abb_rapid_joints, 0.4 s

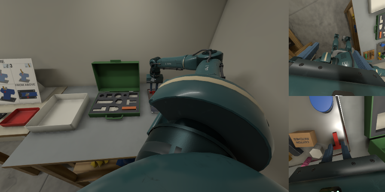R joints 91 94 -109 78 -86 72 43, 316 -640 53, 1 0 -100, 86 50 0, 26. L joints 166 29 -119 80 -29 115 -131, 310 169 563, 0 0 -100, 0 -100 0, 110. Torso joints 432. Base. Head -60 41. Camera 71 -73 519, 38 -66 -65, -87 -50 0
T_ROB_R: MoveAbsJ [91.1,94.2,-109.2,78.3,-86.3,71.9,43.3], vmax, fine, tool0;
T_ROB_R: g_MoveTo 26.2;
T_ROB_L: MoveAbsJ [165.7,28.6,-118.6,80.4,-28.9,115.2,-131.1], vmax, fine, tool0;
T_ROB_L: g_MoveTo 110.0;
Set_torso [432.3];
Set_base [0.0,0.0,0.0];
Set_head [-60.2,40.7];

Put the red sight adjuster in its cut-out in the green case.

T_ROB_R: MoveAbsJ [88.3,92.7,-111.7,77.0,-84.4,67.0,42.9], vmax, fine, tool0;
Set_base [-0.1,0.0,0.0];
